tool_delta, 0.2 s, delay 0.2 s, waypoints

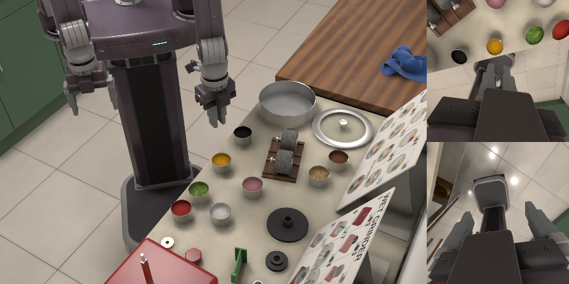R -359 813 1001, 0 100 0, -99 0 -17, 94. L -37 864 982, 0 100 0, -84 1 -54, 14. Camera 1070, -4 69 72, 100 5 0

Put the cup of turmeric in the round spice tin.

R500499500500500501500 L493493572499500465500
